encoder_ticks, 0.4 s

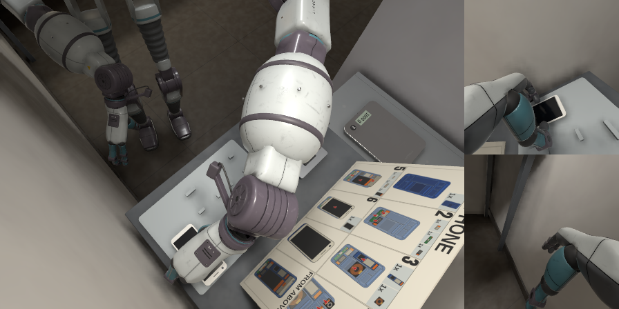R joints -12 12 -29 105 -38 -66 78, 337 -122 573, 1 1 -100, 82 -57 0, 119, tips 21 -14 152, 30 130 154, 6 130 154. L joints 71 22 -69 64 86 -55 -35, 793 -6 856, -8 -4 -100, -41 91 0, 32, tips 24 -22 138, 24 -94 139, 9 -54 89. Torso joints 549. Base. Camera 832 25 1482, -33 19 -93, 38 92 5
1917,2190,1718,3240,1620,1293,2933,119,21,-14,152,30,130,154,6,130,154,2851,2299,1259,2771,3028,1424,1646,32,24,-22,138,24,-94,139,9,-54,89,549,0,0,2048

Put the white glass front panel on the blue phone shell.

1917,2190,1718,3240,1620,1293,2933,119,21,-14,152,30,130,154,6,130,155,2854,2302,1260,2780,3026,1420,1653,34,21,-20,141,23,-95,143,9,-54,89,549,0,0,2048
